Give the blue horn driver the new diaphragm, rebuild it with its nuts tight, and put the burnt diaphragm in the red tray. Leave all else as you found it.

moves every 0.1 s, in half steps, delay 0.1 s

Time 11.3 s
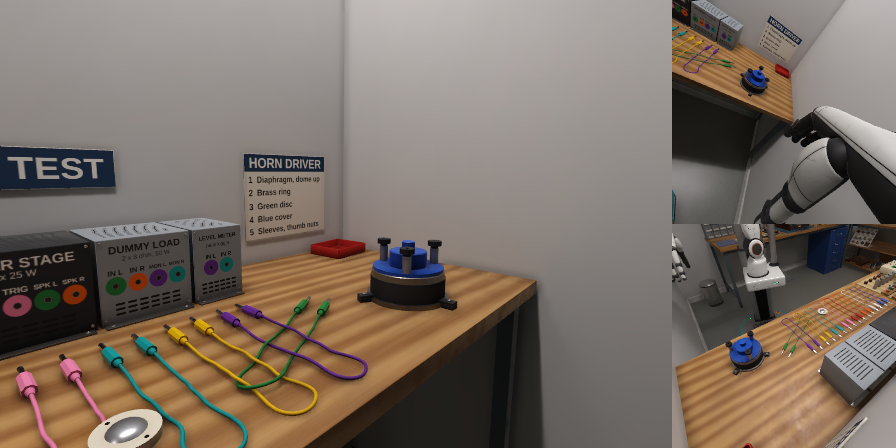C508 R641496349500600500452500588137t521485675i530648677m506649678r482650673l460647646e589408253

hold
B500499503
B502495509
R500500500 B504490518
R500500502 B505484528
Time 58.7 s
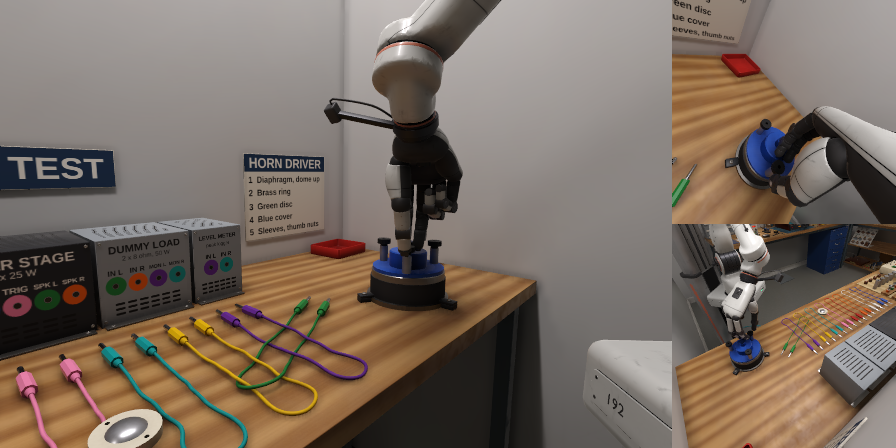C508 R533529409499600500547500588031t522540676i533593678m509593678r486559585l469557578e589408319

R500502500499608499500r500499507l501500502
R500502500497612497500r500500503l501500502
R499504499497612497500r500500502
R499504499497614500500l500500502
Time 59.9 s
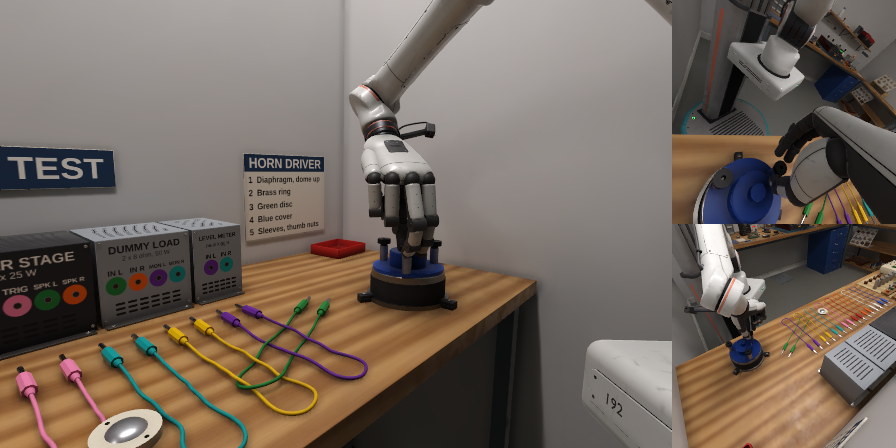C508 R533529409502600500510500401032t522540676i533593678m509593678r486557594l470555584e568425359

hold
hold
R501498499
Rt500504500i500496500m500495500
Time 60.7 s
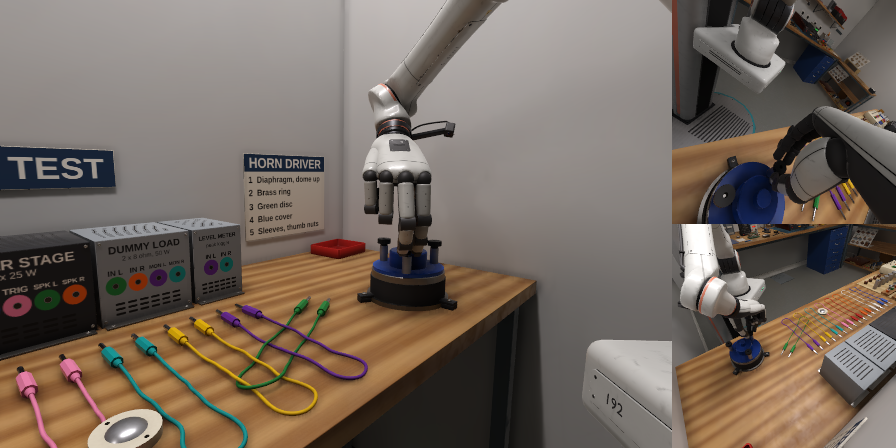C508 R532529409500600500496500400022t522544677i533586678m509588678r486557594l470555584e572424359

Rt500505498i500497499m499498498r500500498l500500498
Rt501511496i499495498m499496497r500500496l501500496
Rt501513496r500500496
Rt500508498i499497499m500497499r500500496l501501496
Rt500510498i499496499m500496499r500500496l501501496
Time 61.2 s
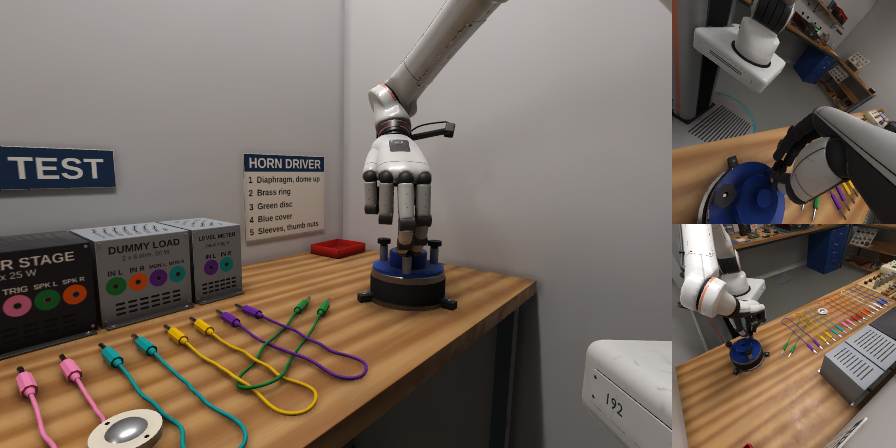C508 R532529409500600500496500400018t522546676i533583677m509586677r486557591l470556581e572424359

Rt500509498r500500496
Ri500497499m500497499r500501496l500501497
R500498497500482500500r500501496l500501497
R500498497500438500500r500501496l500501497
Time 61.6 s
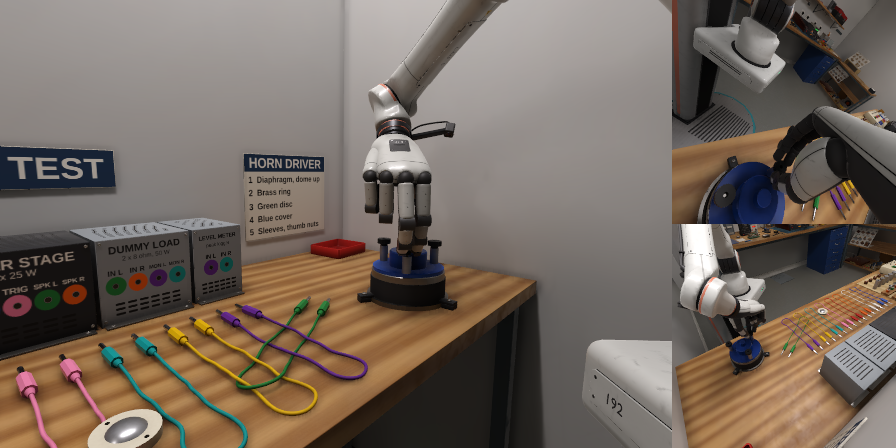C508 R532529409500600500496500400018t521546676i533583678m509586677r486557586l470557577e572424359

R500500497500400500500t500510498i499496499m500496499r499501496l500501497
R499498496501384499500t501512497r499501497
R500498497500386497500t500514496i499495498m500496498r499502498l500501499
R500498497500384497500r500502499
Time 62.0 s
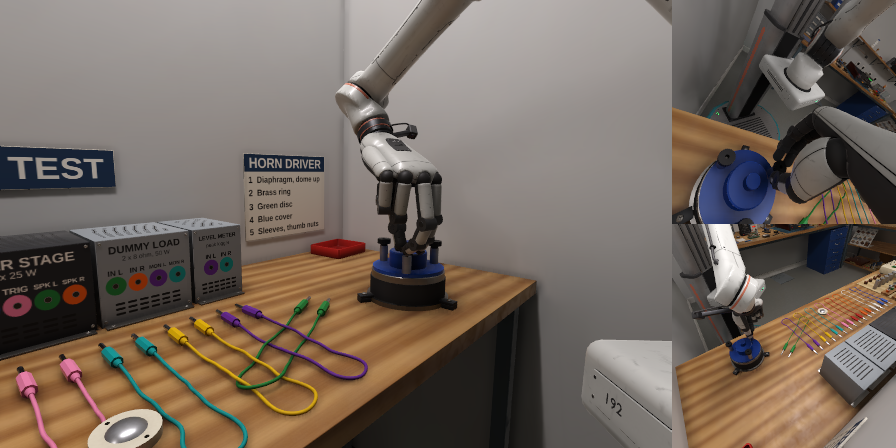C508 R532529409498600500546501411017t522546676i533583677m509585677r486558581l469558573e565425356

R500498497500384497500t499515496i499493498m500495498r500502499
R502498496501386499500r500502499
R502498496501384499500
R503498497501386499500
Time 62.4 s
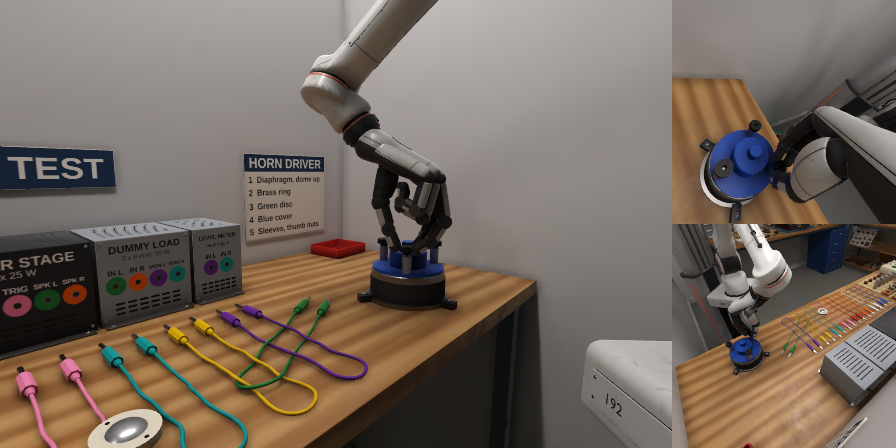C508 R532529410499600499598501479017t523546676i534583677m509584677r486560580l469559573e565418343

R502498496501386499500
R502498496501386499500
R503498497503392500500
R503498497501396501500
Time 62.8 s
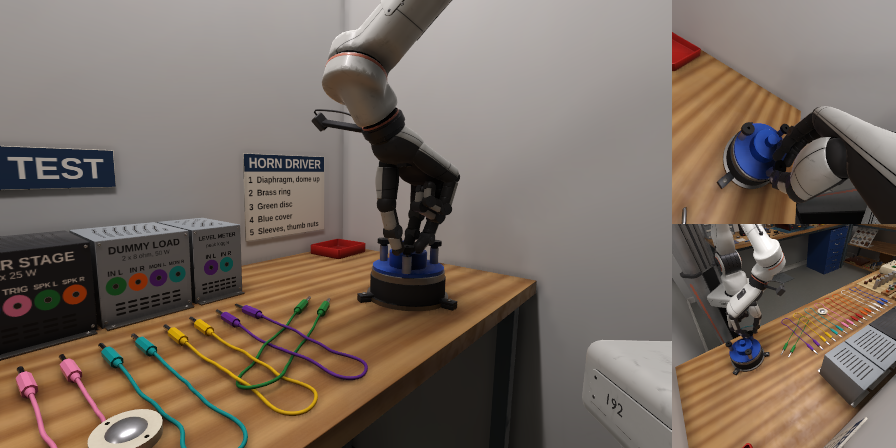C508 R532529409500600499580501560017t523546676i534583678m509584677r486561580l469559572e578410328

R503498497501404501500
R503498497501420501500
R503498497501440501500
R503498497501452501500
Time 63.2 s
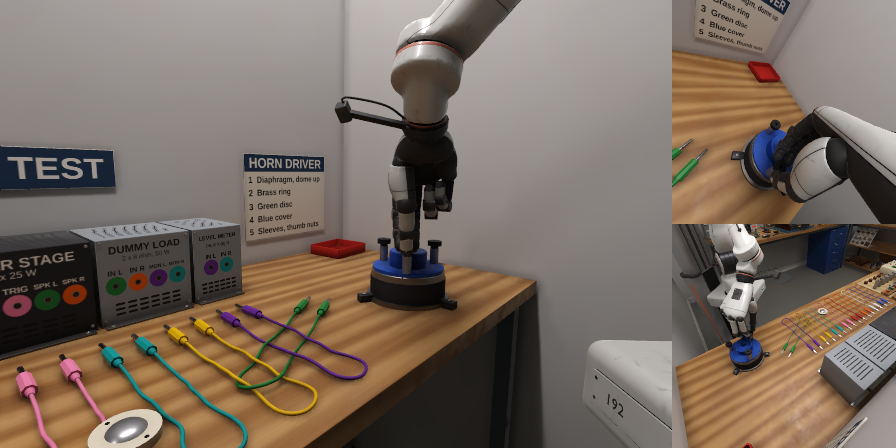C508 R532529409501600499511501599016t523546676i534583678m509585677r486561580l469559572e593407316

R503500497501454501500
R503500497500456503500
R503498500500470503500t498513496
R503498500501488501500
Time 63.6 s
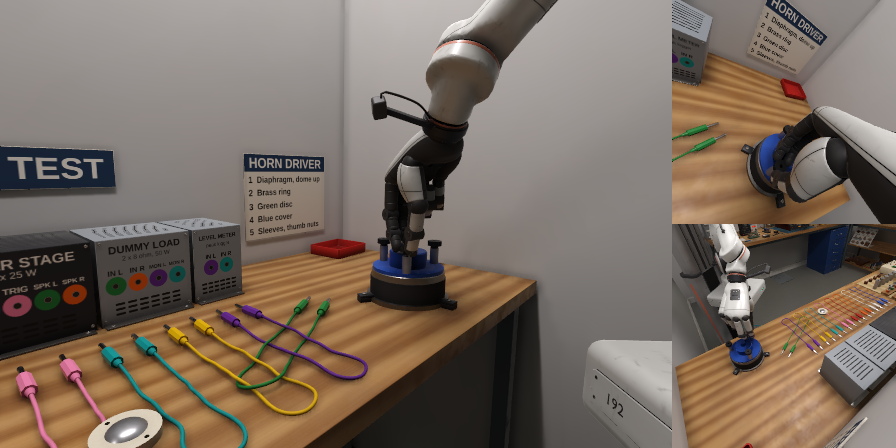C508 R532529409501600500475501597016t522547676i534584678m509586678r486561580l469559572e597407311

hold
hold
Rt499508498i499495499m500496499
R503498500500502500500t500501500i500499500m500499500
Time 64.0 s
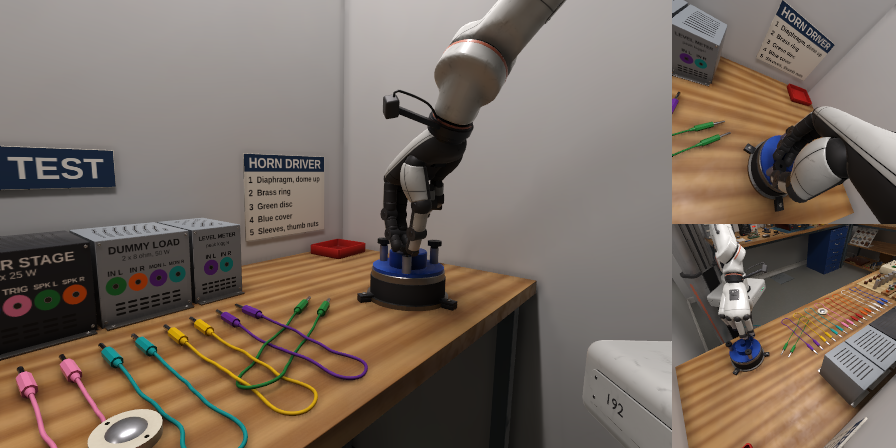C508 R532529409500600500470500595017t522547676i534584678m509585678r486561580l469559572e598407310

R503498500500518500500t500499500i500501500m500501500
R501500499500536500500t500499500i500501500m500501500
R500500500500544500500t500498499i500502499m500502499
R501500501500546500500t500498499i500502499m500502499
